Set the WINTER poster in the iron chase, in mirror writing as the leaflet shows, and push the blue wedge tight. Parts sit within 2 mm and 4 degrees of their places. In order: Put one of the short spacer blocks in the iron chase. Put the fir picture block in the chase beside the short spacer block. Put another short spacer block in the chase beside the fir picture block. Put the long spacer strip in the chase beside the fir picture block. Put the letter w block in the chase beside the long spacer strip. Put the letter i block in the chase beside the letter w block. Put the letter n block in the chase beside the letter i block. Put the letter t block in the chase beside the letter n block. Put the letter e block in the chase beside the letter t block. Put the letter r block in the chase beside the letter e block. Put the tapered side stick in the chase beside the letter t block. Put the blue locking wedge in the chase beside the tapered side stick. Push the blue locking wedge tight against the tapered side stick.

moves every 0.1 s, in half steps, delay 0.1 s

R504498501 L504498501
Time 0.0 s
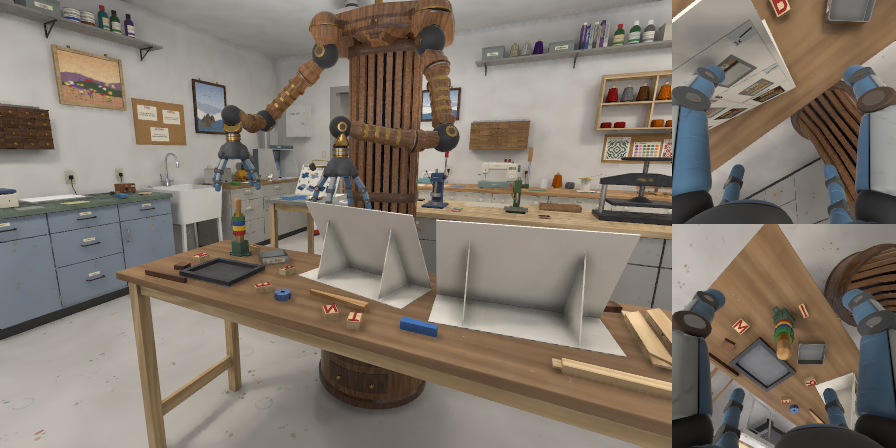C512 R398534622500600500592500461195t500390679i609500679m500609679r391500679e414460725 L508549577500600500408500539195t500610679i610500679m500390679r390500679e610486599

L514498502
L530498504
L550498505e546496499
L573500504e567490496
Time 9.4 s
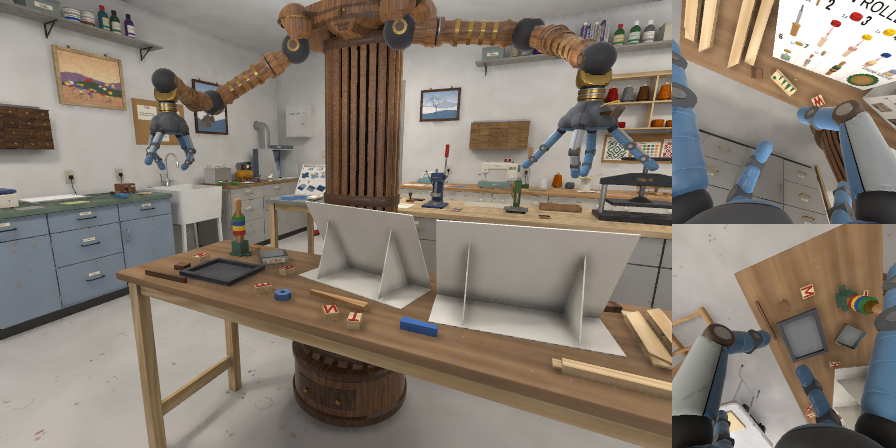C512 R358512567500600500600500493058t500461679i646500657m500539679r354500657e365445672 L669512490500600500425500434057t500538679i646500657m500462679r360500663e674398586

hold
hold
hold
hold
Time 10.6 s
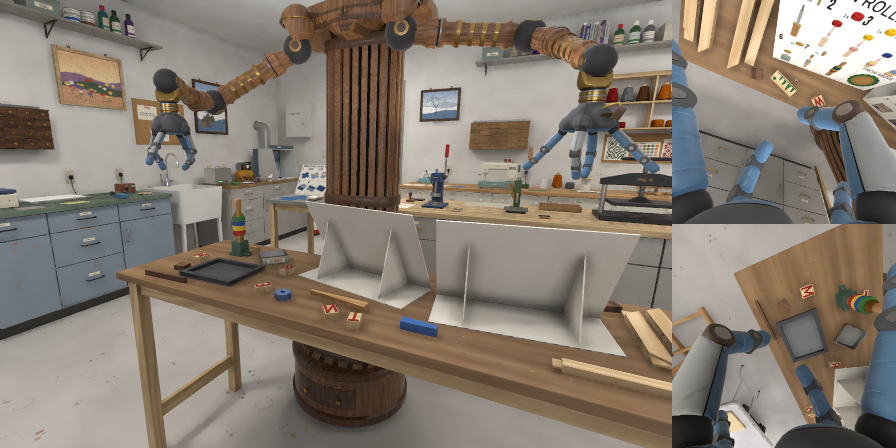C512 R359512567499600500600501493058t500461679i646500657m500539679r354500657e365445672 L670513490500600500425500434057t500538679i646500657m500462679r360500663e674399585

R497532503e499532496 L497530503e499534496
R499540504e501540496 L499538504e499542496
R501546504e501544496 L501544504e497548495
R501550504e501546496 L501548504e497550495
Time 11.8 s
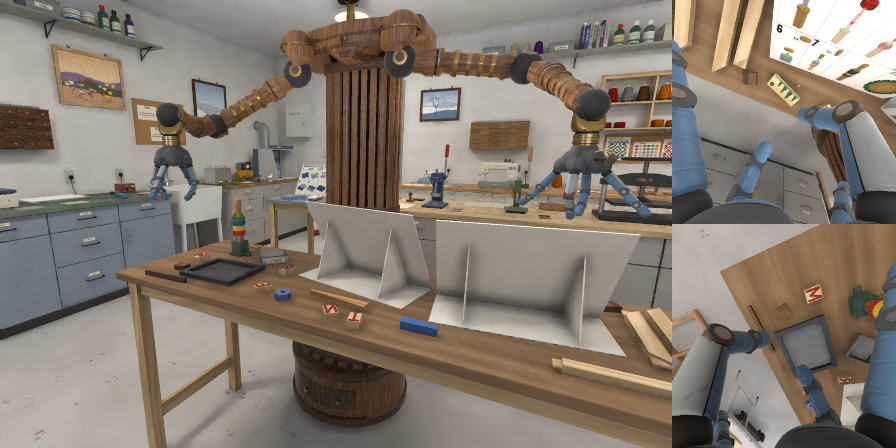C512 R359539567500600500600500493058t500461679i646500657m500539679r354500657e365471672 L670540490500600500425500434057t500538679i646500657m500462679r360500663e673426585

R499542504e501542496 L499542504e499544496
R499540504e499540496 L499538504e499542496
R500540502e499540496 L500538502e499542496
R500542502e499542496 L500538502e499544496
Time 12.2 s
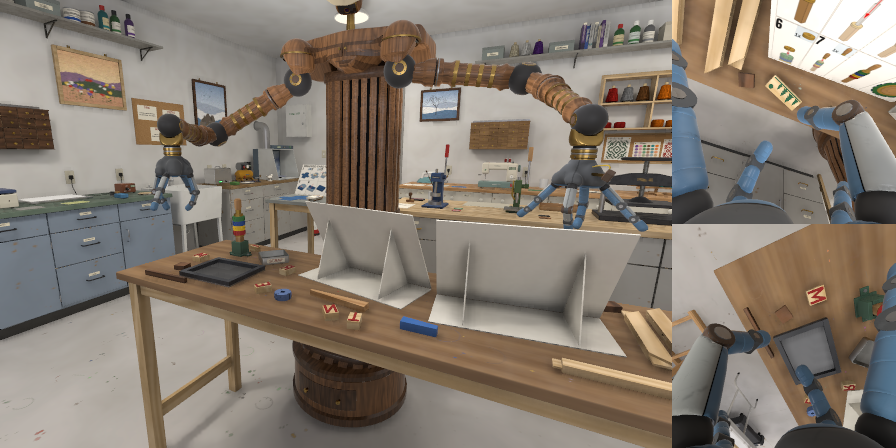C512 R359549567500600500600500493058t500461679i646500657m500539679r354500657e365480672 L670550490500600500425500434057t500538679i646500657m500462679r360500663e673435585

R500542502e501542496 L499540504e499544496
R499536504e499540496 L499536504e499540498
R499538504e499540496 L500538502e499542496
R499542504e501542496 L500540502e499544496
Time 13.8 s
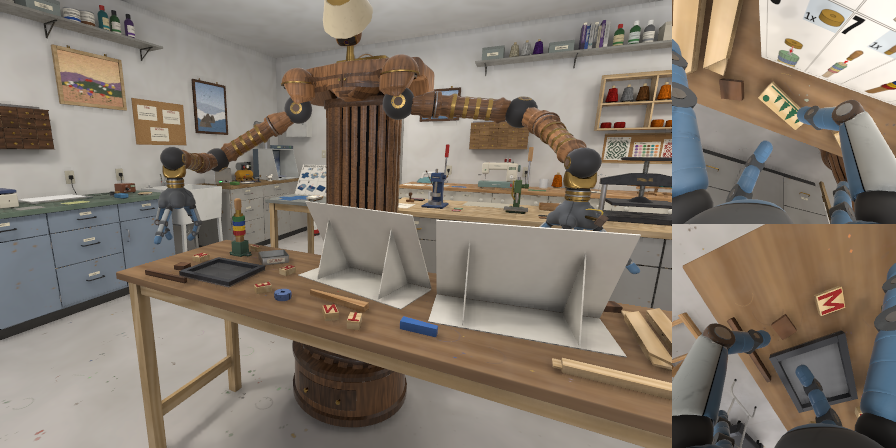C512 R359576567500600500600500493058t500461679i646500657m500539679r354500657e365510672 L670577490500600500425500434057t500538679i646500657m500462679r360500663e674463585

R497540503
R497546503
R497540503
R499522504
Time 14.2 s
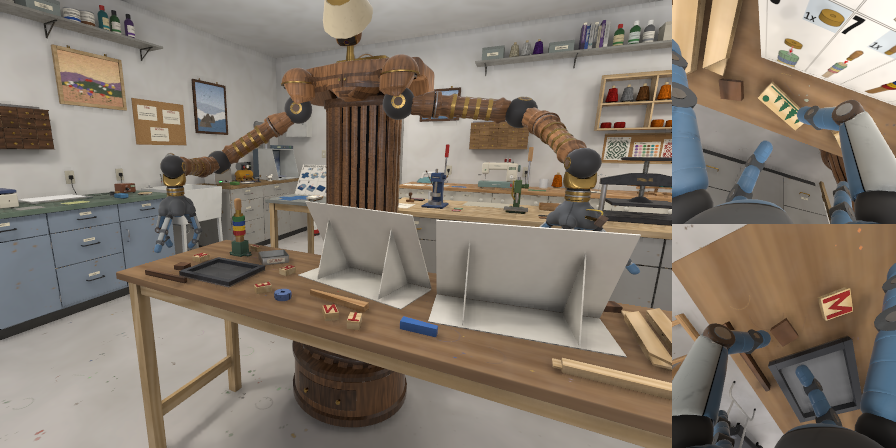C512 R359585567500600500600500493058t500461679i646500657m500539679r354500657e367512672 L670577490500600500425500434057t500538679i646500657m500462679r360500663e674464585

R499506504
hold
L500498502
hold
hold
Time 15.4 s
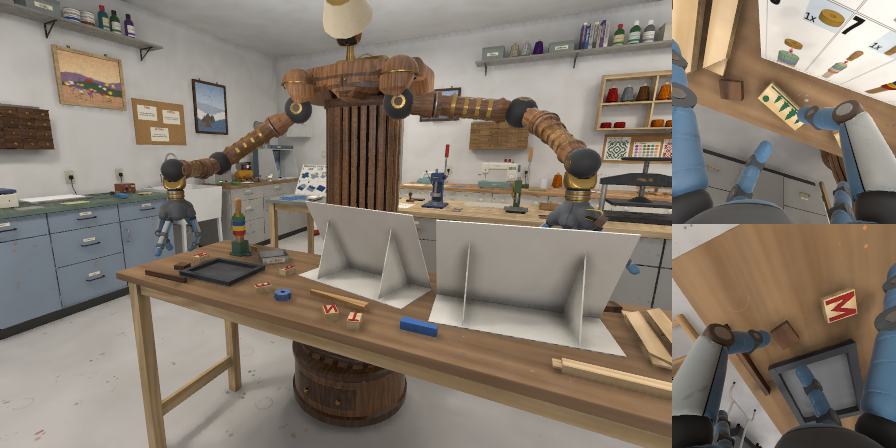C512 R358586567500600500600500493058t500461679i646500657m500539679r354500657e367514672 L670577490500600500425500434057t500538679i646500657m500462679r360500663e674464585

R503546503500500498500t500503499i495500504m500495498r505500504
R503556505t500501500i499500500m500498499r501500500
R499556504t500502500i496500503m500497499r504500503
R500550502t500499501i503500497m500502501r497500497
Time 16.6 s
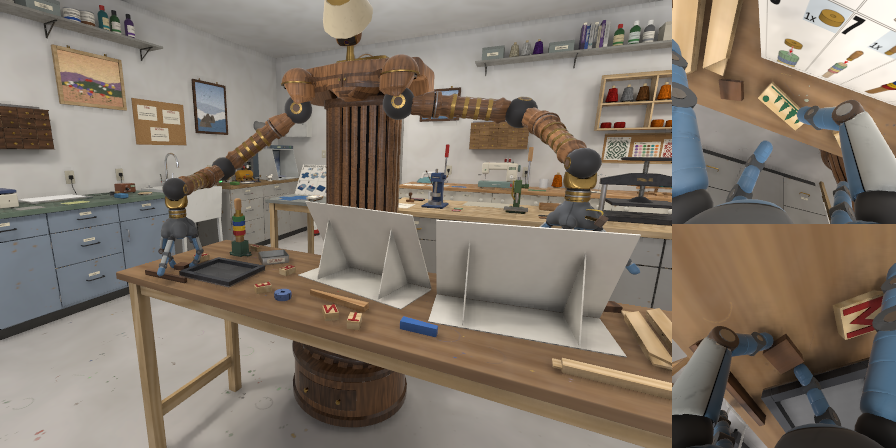C512 R359603568500600500600500493046t500468679i646500657m500533679r354500657e372520670 L670577490500600500425500434057t500538679i646500657m500462679r360500663e674464585

Rt500504500i499500500m500497500r501500500
Ri500500499m500496500r500500499
Rt500499500i502500498m500500501r498500498
Rt500501498i500500501m500496498r500500501
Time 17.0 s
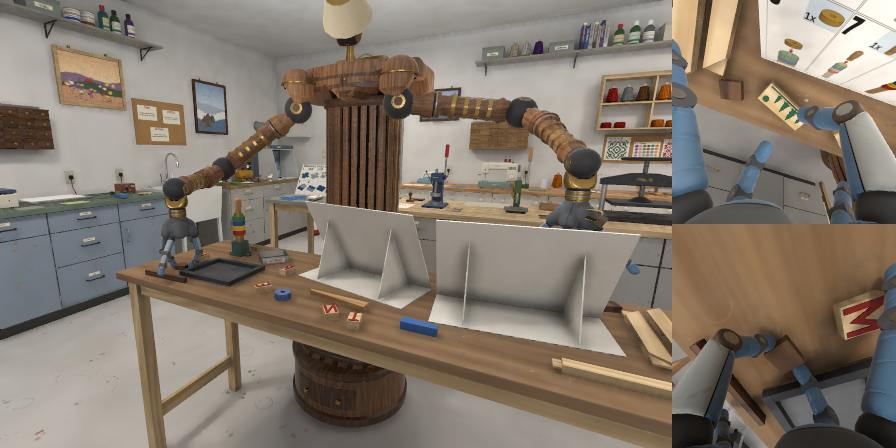C512 R359603568500600500600500493042t500470679i644500659m500532679r356500659e372520670 L670577490500600500425500434057t500538679i646500657m500462679r360500663e674464585

Ri497500503r503500503
Rt500504499i493500506m500495498r507500506
Ri492500506m500497499r508500506
Ri492500506r508500506
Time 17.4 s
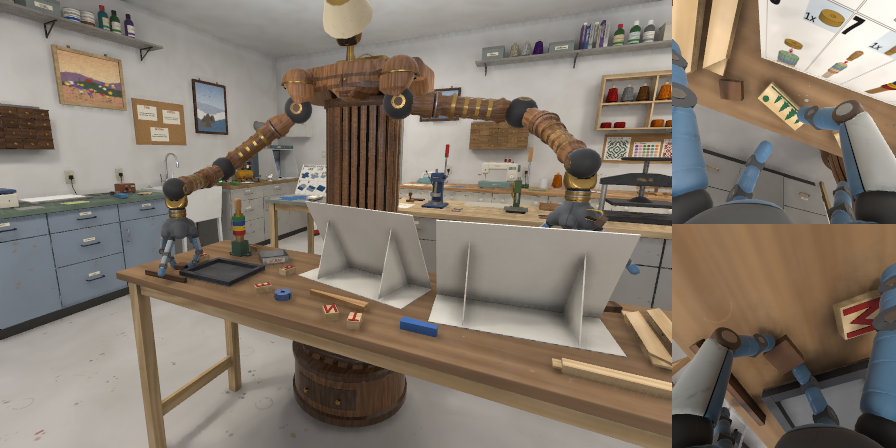C512 R359603568500600500600500493041t500470678i641500662m500530678r359500662e372520670 L670577490500600500425500434057t500538679i646500657m500462679r360500663e674464585

Ri493500505r507500505
R500494502i495500504m500496499r505500504 L499500504
R499476504 L499518506
R500454502498504500500e487482503 L498536510
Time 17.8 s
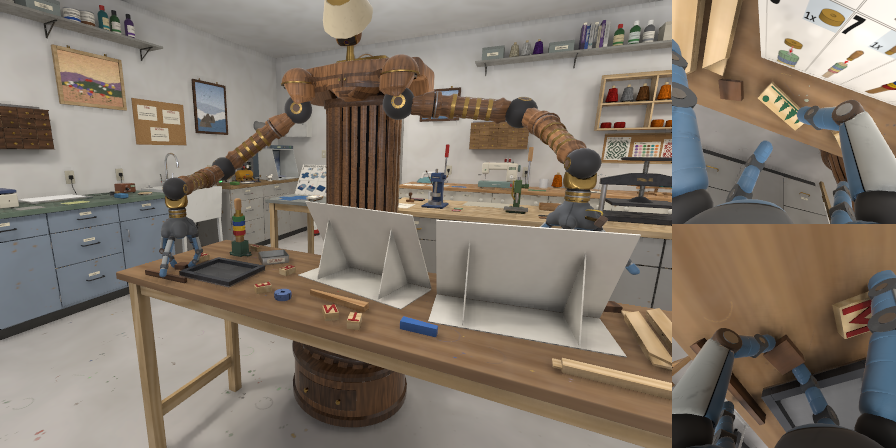C512 R359602568500600500600500493041t500470679i633500667m500531679r367500667e372520670 L670578490500600500425500434057t500538679i646500657m500462679r360500663e674464585

R509438496498516500500 L498540510
R520434493500532500500 L500532508
R530454489500556498500 L499518506
R530478487500576498500
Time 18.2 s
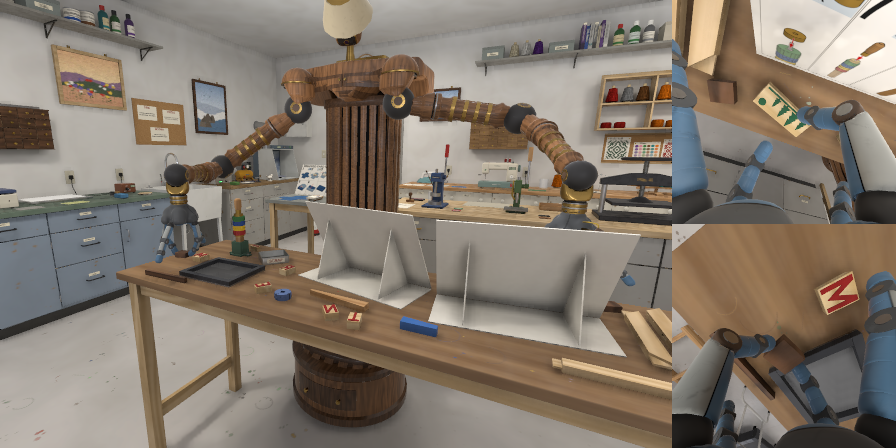C512 R361591566500600499598500480041t500470679i632500668m500531679r368500668e370517671 L670585491499600500425500434057t500538679i646500657m500462679r360500663e673469585

R533494486502584499500 L499498504
R537498483500586498500e534540473
R542500482500586500500e537540474
R542500482500586500500e542542472
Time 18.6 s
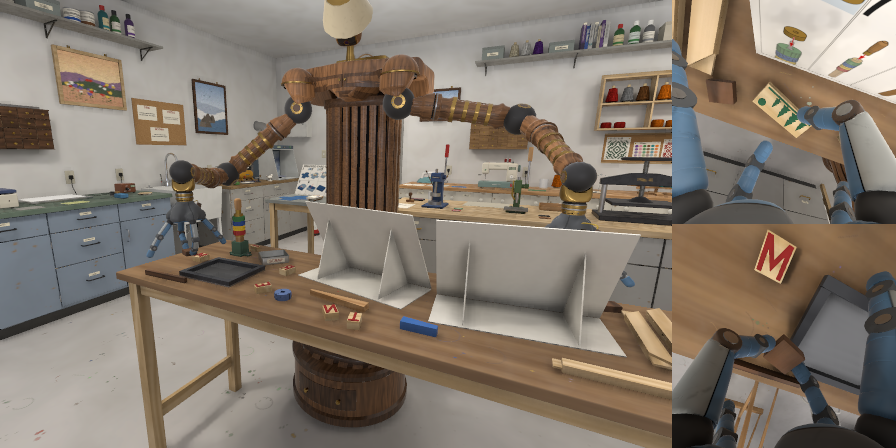C512 R369588563501600499568499427041t500470679i632500668m500531679r368500668e377526667 L670586491500600500425500434057t500538679i646500657m500462679r360500663e673470585

R539500483500584500500e545540470
R539500483500584498500e545538470
R533504486500578498500
R523510489502568500500
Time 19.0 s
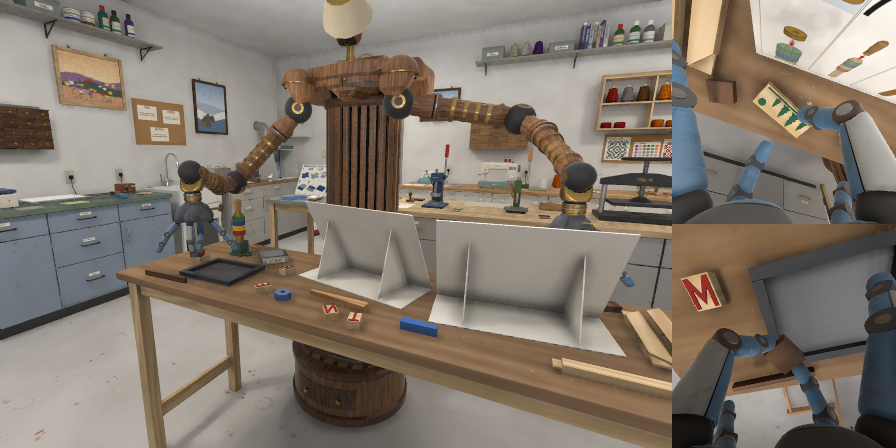C512 R379588558501600499501499400041t500470679i632500668m500531679r368500668e387535662 L670586491500600500425500434057t500538679i646500657m500462679r360500663e673470585

R511514497502550500500
R504512501502532499500
R500506502502516499500
R500502502500504500500
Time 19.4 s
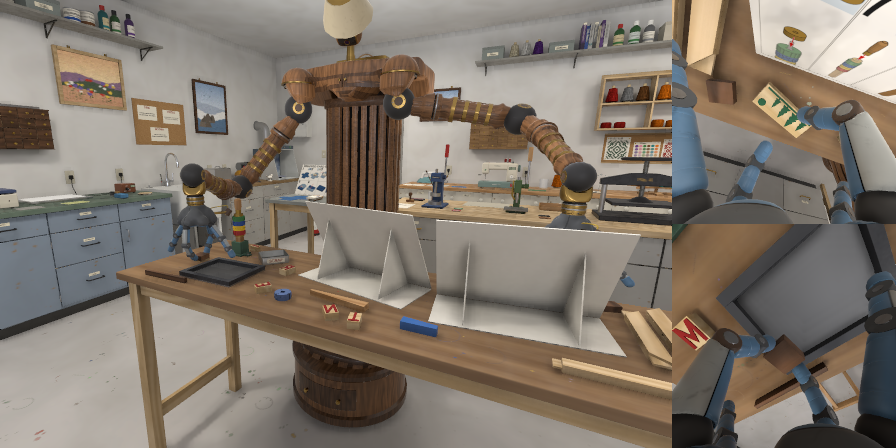C512 R381590557502600501467501406041t500470679i632500668m500531679r368500668e394540658 L669586491500600500425500434057t500538679i646500657m500462679r360500663e673470585

hold
hold
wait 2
L498498501
hold
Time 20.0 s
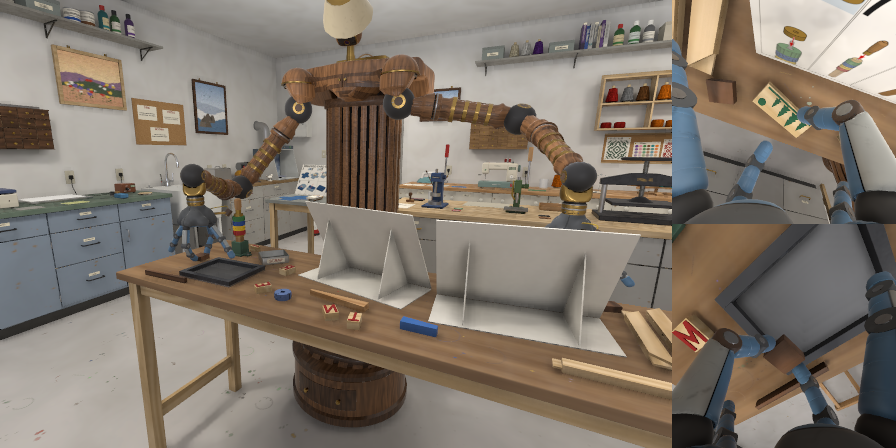C512 R381591557501600501467501406041t500470679i632500668m500531679r368500668e394540658 L670586491500600500425500434057t500538679i646500657m500462679r360500663e673470585

hold
L500496502
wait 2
R501522502498514501500
R503544503498524501500m500497499
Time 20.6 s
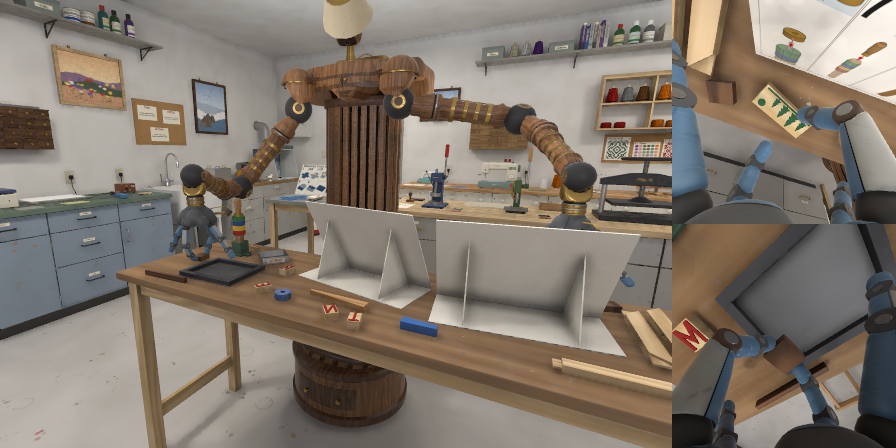C512 R381591557501600501467501406041t500470679i632500668m500531679r368500668e394540658 L669586491500600500425500434057t500538679i646500657m500462679r360500663e673470585

R501548502500516502500i501500499r499500499e520514503
R500540502t500502499e508506502
R495526505i502500498r498500498
R492510506m500498499
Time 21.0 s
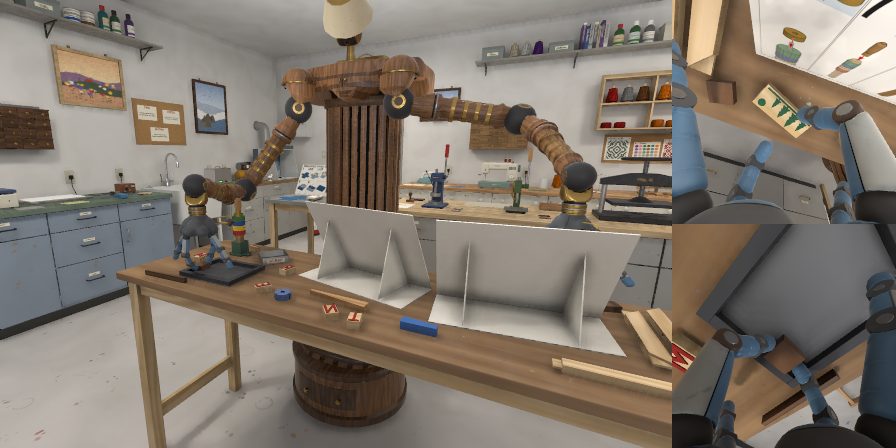C512 R381600557500600500456500410041t500470679i633500668m500531679r367500668e398544659 L669586491500600500425500434057t500538679i646500657m500462679r360500663e673470585

R492500506t500501500i500500501m500499500r500500501
Rt500499500i499500501m500501500r501500501 L500498502
Rt500498500m500501500
Rt500498500i501500499m500502500r499500499
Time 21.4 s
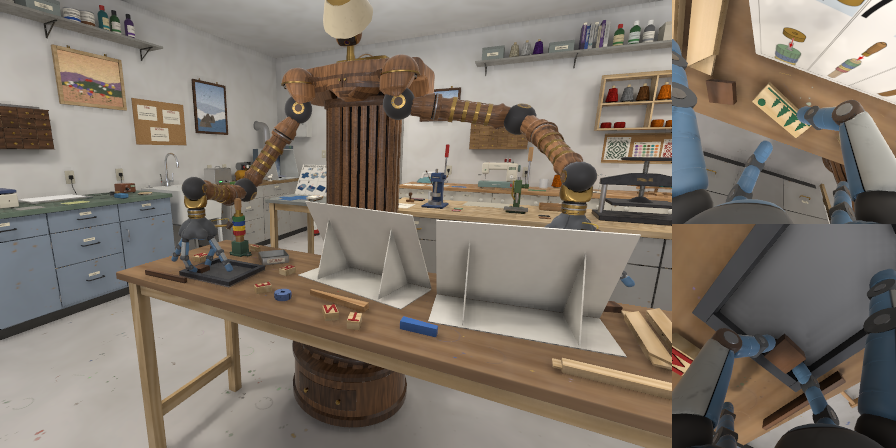C512 R380602557500600500456500410042t500470679i635500667m500532679r365500667e399544660 L669586491500600500425500434057t500538679i646500657m500462679r360500663e673470585

Rt500497500i503500498m500503500r497500498
Rt500496500i506500496m500504500r494500496
Ri513500490r487500490
Ri510500492r490500492
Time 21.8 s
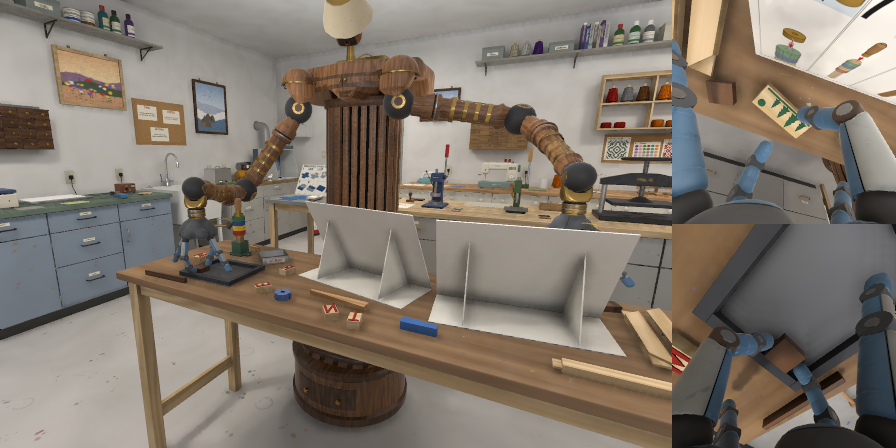C512 R380602557500600500456500410048t500466679i632500669m500534679r368500669e399544660 L669586491500600500425500434057t500538679i646500657m500462679r360500663e673470585

Ri505500496r495500496
R501498502498502501500i501500499r499500499
R506494501488504507500m499502500
R509490498479504511500r499500499
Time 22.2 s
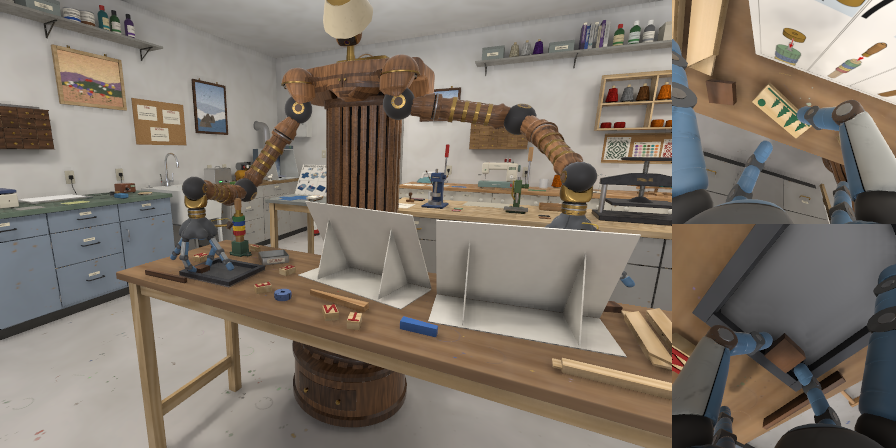C512 R380602557500600500456500410051t500465679i641500662m500535679r359500662e399544660 L669586491500600500425500434057t500538679i646500657m500462679r360500663e673470585

R500490492483504508500i503500497r497500497
R494498484i504500496m500499500r496500497
R486500480
R485500478r498500498
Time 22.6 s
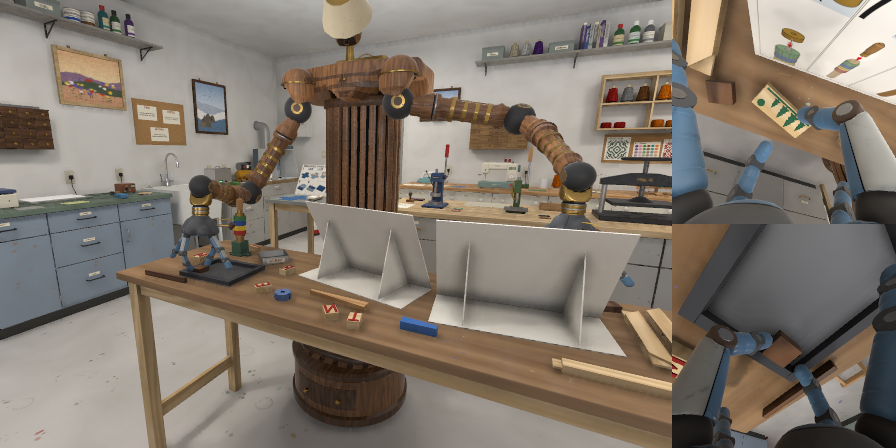C512 R379600555494599489454487412052t500464679i643500660m500536679r357500660e403547664 L669586491500600500425500434057t500538679i646500657m500462679r360500663e673470585

R490500483
R490500491m501501500
R491500496m501502501
hold
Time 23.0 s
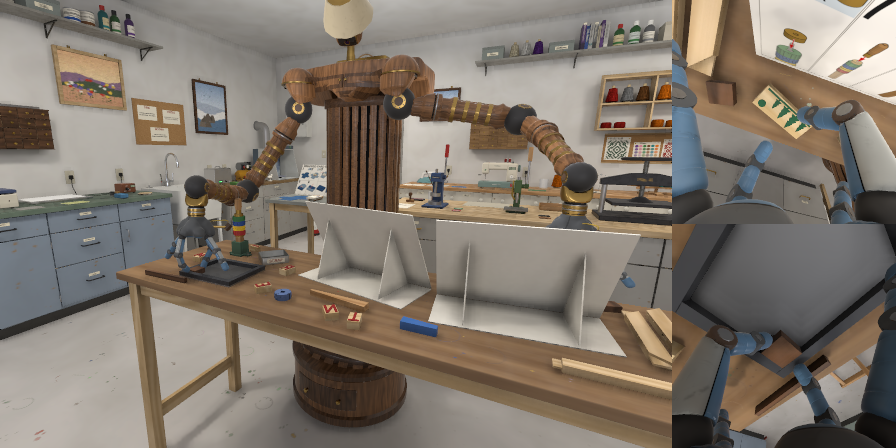C512 R377600551494599489454488412050t500464679i645500658m500534678r355500658e400545660 L669587491500600500425500434057t500538679i646500657m500462679r360500663e673470585

R500500506m500502501
R505500512
hold
R502500507
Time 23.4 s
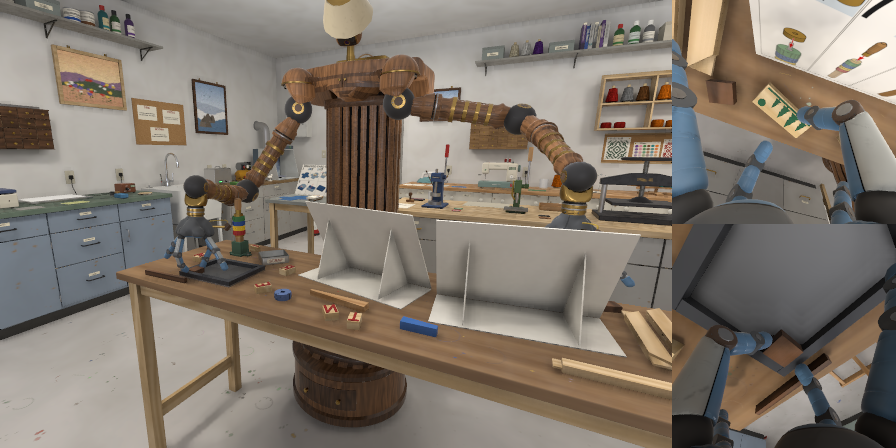C512 R377600551494599489454487412053t500464679i645500658m501536679r355500658e401545661 L669586491500600500425500434057t500538679i646500657m500462679r360500663e673470585

Rm499500500
hold
R500494502 L499500504t500499500
R500466500507500498500m499499500e471478482 L499518504m500501500r495500496e494508490
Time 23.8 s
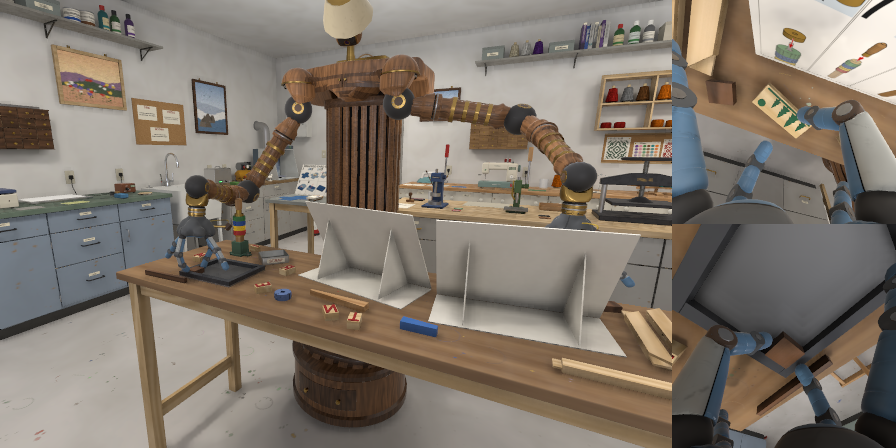C512 R378600552494599489454487412053t500464679i645500658m500537679r355500658e401546661 L669586491500600500425500434057t500538679i646500657m500462679r360500663e673470585

R500440498512498495500i501500500m500499500 L499538504e491520485
R498454500r499500499 L500550502r495500496
R500484500 L501550502499498498500r496500496
L499544504r498500498
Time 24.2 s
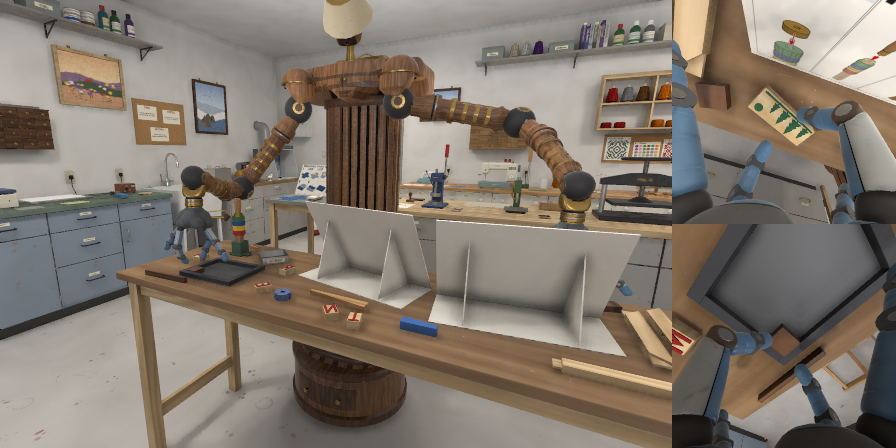C512 R378592551496600494455493411052t500464679i646500657m500536679r355500658e395541657 L669594491499600500425500434055t500537679i646500657m500462679r356500660e671474583

R499498504 L499534504
L499518504
hold
L500496502
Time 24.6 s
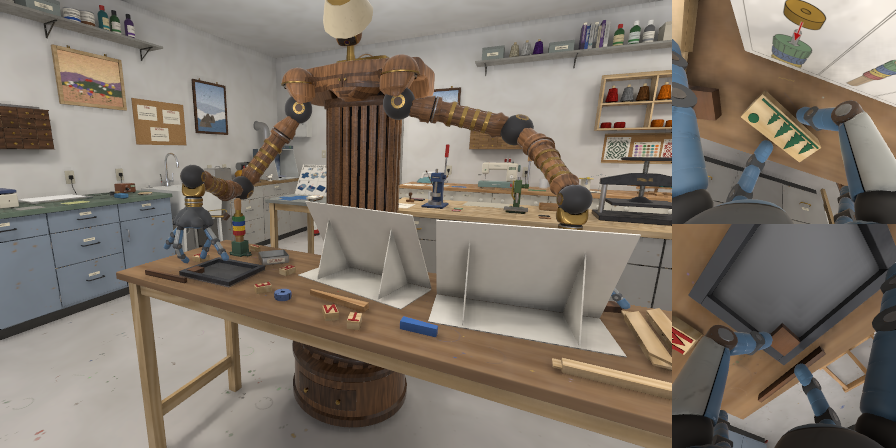C512 R378591551496600494455493411052t500464679i646500658m500536679r354500657e395541657 L669602492500600500425500434055t500537679i646500657m500463679r354500658e670479582

Lt500497500m500502500
Lt500495500m500508500
Lt500495500m500510500
Lt500495500m500505500
Lt500495500m500504500
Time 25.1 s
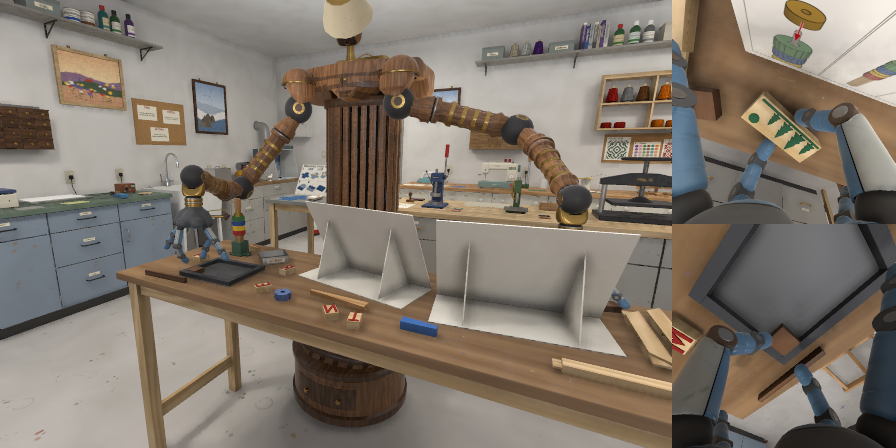C512 R378591551496600494455493411052t500464679i646500658m500536679r354500657e395541657 L669602491500600500425500434047t500534679i646500657m500467679r354500658e670479582

Lt500498499i499500501m500503499r502500501
Li497500503m500504498r505500504
Li495500504r507500506
Lt500496499m500505498r505500504
Li497500503r505500504
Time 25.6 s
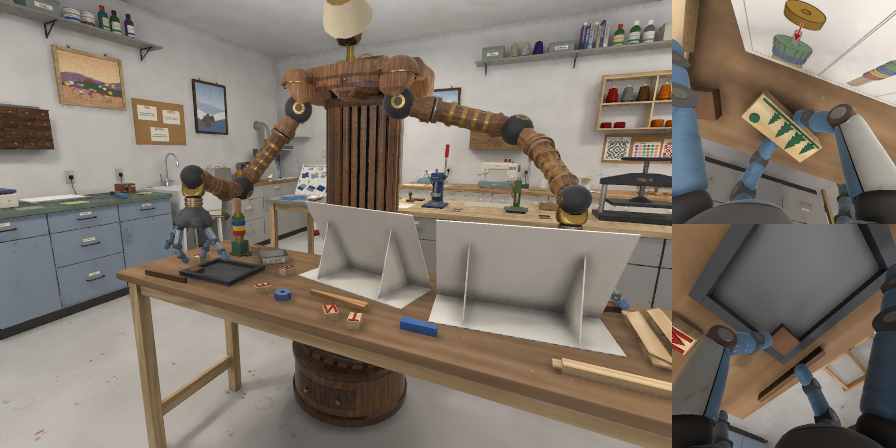C512 R378591551496600494455493411052t500464679i646500658m500536679r354500657e395541657 L669602491500600500425500434041t500532679i643500660m500471679r358500661e670479582

Li495500504r504500503
hold
Re482486499
Re464472505
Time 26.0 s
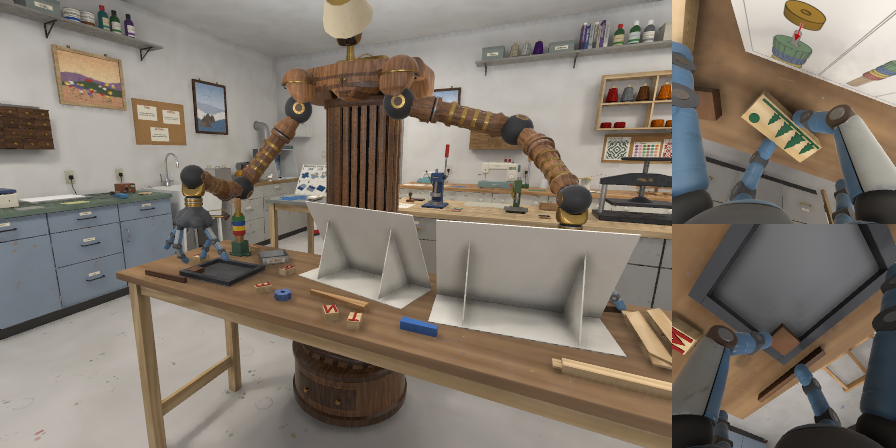C512 R378591551496600494455493411052t500464679i646500658m500536679r354500657e395541657 L669602491500600500425500434040t500530679i638500664m500470679r364500665e670479582

Re457466506 Li498500501
Re455464505
Re456462503
Re456458501
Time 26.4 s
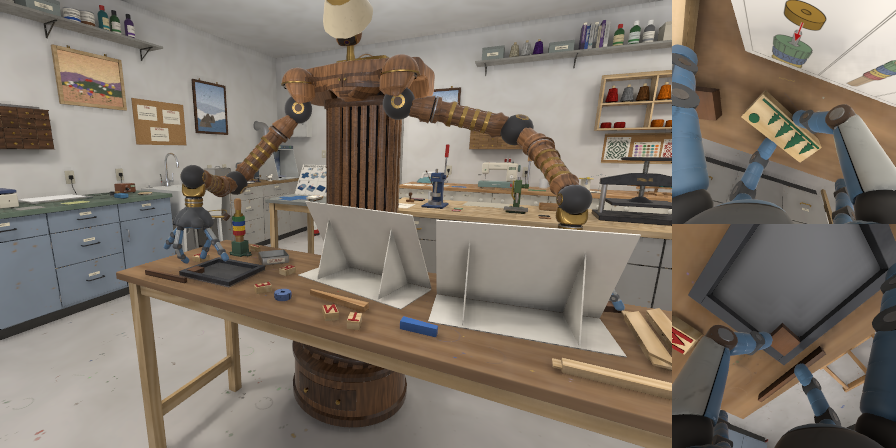C512 R378591551496600494455493411052t500464679i646500658m500536679r354500657e387534659 L669602491500600500425500434040t500530679i635500666m500470679r364500666e670479582

Re459456500
Re461458498
R499498504500500498500
Re491488496
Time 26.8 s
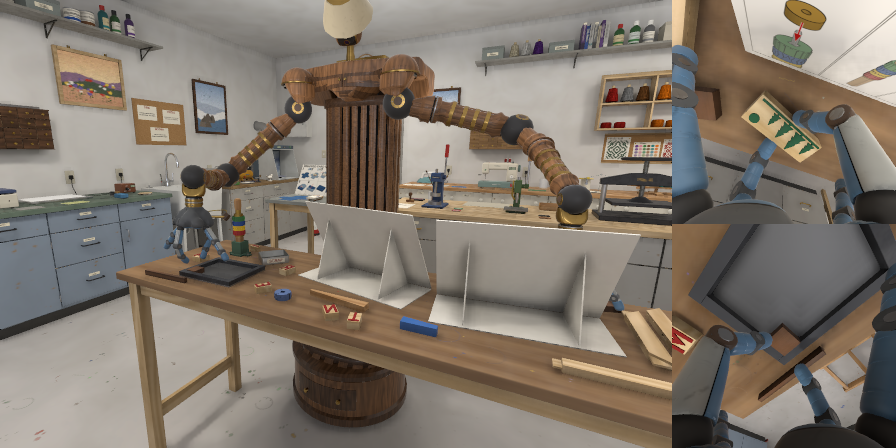C512 R378591551496600494454493411052t500464679i646500658m500536679r354500657e378525660 L669602491500600500425500434040t500530679i635500666m500470679r364500666e670479582

hold
hold
hold
R494484515t500505500m500494500 L500474502500504500500
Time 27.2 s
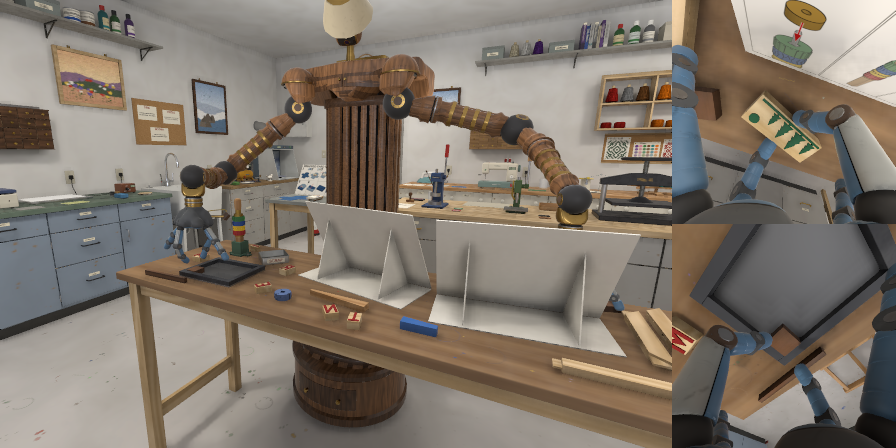C512 R378591552497600495454494411052t500464679i646500658m500536679r354500657e377524660 L669602491500600500425500434040t500530679i635500666m500470679r364500666e670479582

R488472532499500498500t500511500m500488500 L500448502500508500500e510464502
R475476566t500512500m500487500 L499416504500512500500e515442506
R467488599500500498500t500502499m500495498r501500501 L492392506500514500500e517434515
R462492618502500499500t500502499i497500502m500495498r504500504 L483376510500518500500e516414510
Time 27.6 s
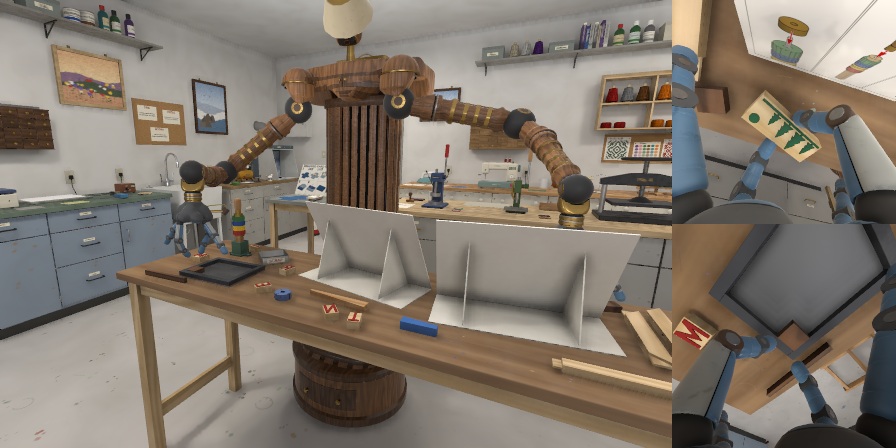C512 R375587559497600494454493411033t500474679i646500658m500527680r354500657e376524668 L669592491501600500422500438040t500530679i635500666m500470679r364500666e672472584

R458492625t500501500i500500499m500499499r499500500e503502554 L470374513501522502500e510386501
R458494625505500497500t500503500i498500502m500496500r502500502e509492603 L450382518501524502500e501370494
R458496625i496500503r503500503e513484611 L434392524502526500500e493370496
R457494627502502499500i495500505m500497499e519482606 L415408534502528500500e486386497
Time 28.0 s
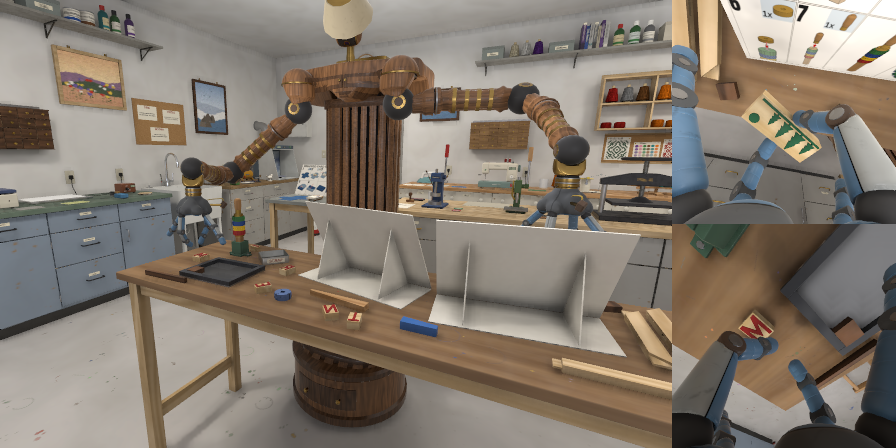C512 R366586585498600495454495411027t500476678i644500659m500523678r355500659e377525692 L663566494501600499413500451040t500530679i635500666m500470679r364500666e675447587

R458492625t500501501i503500498m500501501r496500496 L401424539501530502500e484408498
R458492625505500497500t500501500i504500497m500499500r496500497 L390444542501532502500e484432496
R457494627i501500499r499500499 L383460547501530502500e487452495
R458494625505500497500t500501500i502500498m500501500r498500498 L379470548501528502500e487466486
